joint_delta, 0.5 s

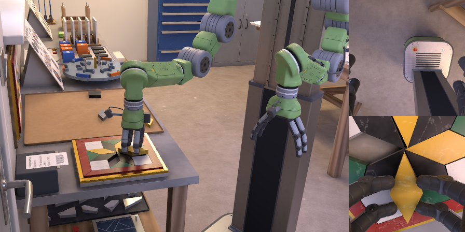R joints -2 9 31 60 136 124 -78, 551 -182 45, 0 0 -100, -81 -59 0, 23, tips 19 -21 130, 18 19 131, -18 19 131, -18 -20 131. L joints 2 -57 77 91 123 144 -149, 330 205 137, 0 0 -100, 0 -100 0, 126, tips 18 74 147, 18 -74 147, -18 -74 147, -18 74 147. Torso joints 815. Base. Camera 1376 665 682, -71 -58 -40, -65 76 5

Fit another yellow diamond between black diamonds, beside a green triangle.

R502495493508514483508485t500506497i500488494m500488494r500514492 B500500500
